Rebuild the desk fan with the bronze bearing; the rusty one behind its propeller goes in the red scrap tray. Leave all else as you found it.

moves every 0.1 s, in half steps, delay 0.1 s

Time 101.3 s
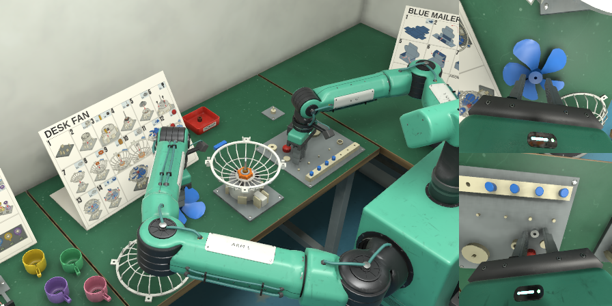C541 R559794580499600500446499416031e649733602 L468787528501600500546500411041e470725434

hold
R501498498500500500469
hold
hold
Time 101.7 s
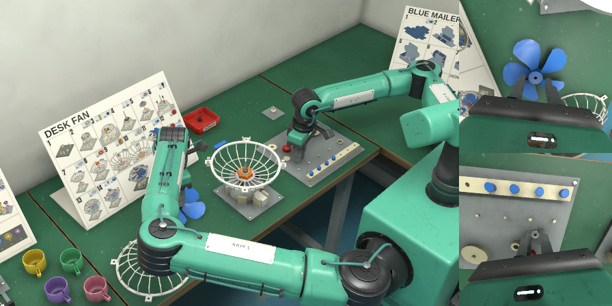C541 R559794580499600500446499416017e649733602 L468786528501600500546500411041e470725434

hold
R503496499
R501484498
R497466497
R486440488
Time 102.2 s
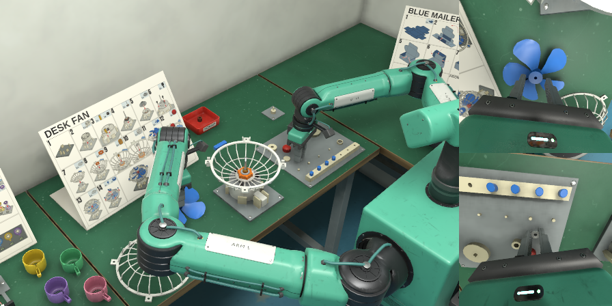C541 R559792580499600500446499416016e649732602 L468786528501600500546500411041e470725434

R475420477
R465414469
R459416464e442456487
R455420462e438456483
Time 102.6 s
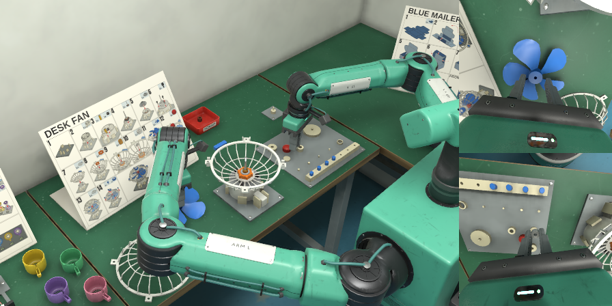C541 R552775574499600500446499416016e643726601 L468786528501600500546500411041e470725434

R452422459e435460480
R445434454e428466475
R437446447e420470470
R431462442e417476464
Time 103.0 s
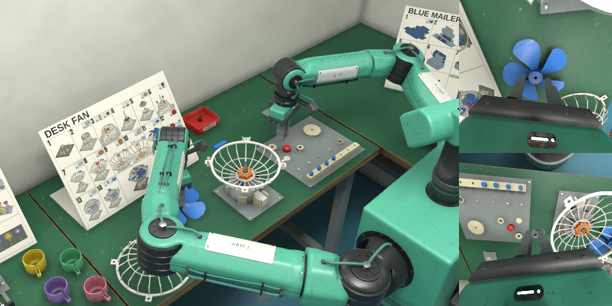C541 R541759565500600500446500416016e630716597 L468787528501600500546500411041e470725434

R428474438
R426480438502500501500
R427484440
R440498450
